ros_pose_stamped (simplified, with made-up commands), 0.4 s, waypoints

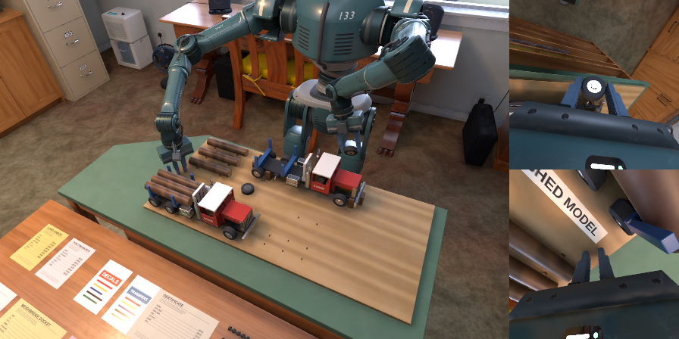R 515 -356 24, 0 0 -100, 87 -50 0, 16. L 233 163 98, 9 35 -93, -10 93 34, 43. Base. Camera 1116 342 845, -61 -39 -69, -49 87 -6
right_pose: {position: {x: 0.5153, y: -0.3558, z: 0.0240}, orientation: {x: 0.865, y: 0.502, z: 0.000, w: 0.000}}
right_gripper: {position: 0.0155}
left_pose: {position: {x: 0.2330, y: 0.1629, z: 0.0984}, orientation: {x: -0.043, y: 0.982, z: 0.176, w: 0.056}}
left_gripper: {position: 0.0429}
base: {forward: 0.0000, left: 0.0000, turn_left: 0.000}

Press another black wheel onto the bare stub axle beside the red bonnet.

right_pose: {position: {x: 0.5135, y: -0.3547, z: 0.0110}, orientation: {x: 0.865, y: 0.502, z: 0.001, w: -0.003}}
right_gripper: {position: 0.0156}
left_pose: {position: {x: 0.2886, y: 0.1901, z: 0.0635}, orientation: {x: 0.053, y: 0.940, z: 0.216, w: 0.258}}
left_gripper: {position: 0.0319}
